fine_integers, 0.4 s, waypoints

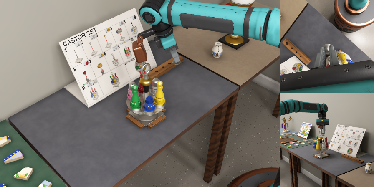R 541 264 262, -11 -36 -93, -95 31 -1, 13. Camera -358 830 1009, 68 -31 -66, -43 -90 -2
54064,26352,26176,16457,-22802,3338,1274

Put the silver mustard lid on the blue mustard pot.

48065,35524,24252,23620,-16620,4564,843
